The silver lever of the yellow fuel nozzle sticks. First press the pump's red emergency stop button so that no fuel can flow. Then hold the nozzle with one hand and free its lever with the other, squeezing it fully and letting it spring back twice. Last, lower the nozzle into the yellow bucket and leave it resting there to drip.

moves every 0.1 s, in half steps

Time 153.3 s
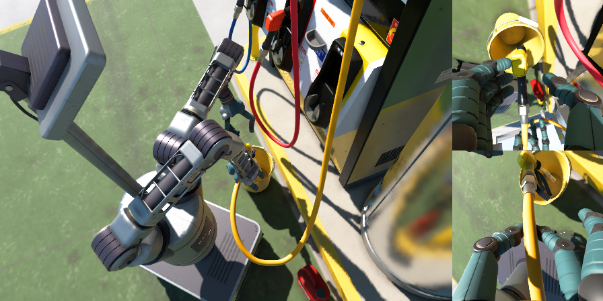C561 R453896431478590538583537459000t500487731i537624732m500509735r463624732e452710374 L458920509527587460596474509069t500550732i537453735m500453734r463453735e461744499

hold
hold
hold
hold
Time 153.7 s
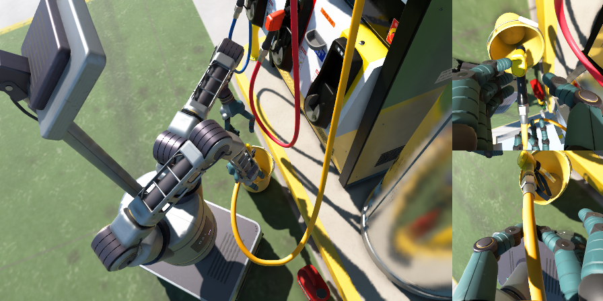C561 R453896431478590538583537459000t500487731i537624732m500509735r463624732e452710374 L458920509527587460596474509069t500550732i537453735m500453734r463453735e461744499

hold
hold
hold
hold
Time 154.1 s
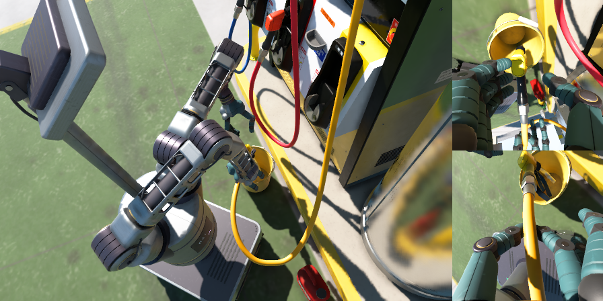C561 R453896431478590538583537459000t500487731i537624732m500509735r463624732e452710374 L458920509527587460596474509069t500550732i537453735m500453734r463453735e461744499

hold
hold
hold
hold
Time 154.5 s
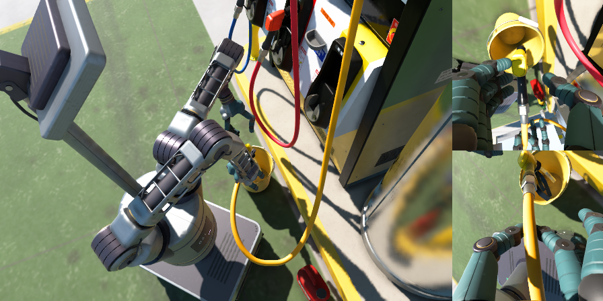C561 R453896431478590538583537459000t500487731i537624732m500509735r463624732e452710374 L458920509527587460596474509069t500550732i537453735m500453734r463453735e461744499

hold
hold
hold
hold
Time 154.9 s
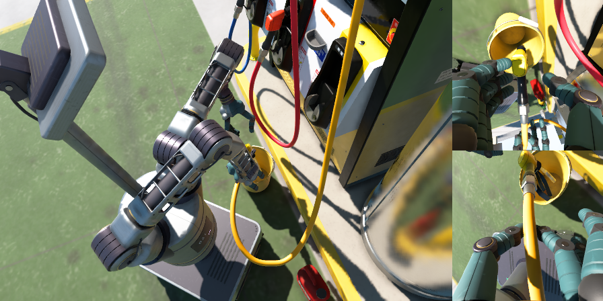C561 R453896431478590538583537459000t500487731i537624732m500509735r463624732e452710374 L458920509527587460596474509069t500550732i537453735m500453734r463453735e461744499

hold
hold
hold
L479506492507498499500t500498500i500502500m500502500r500502500
L458516486512496499500t500492500i500508500m500507500r500508500
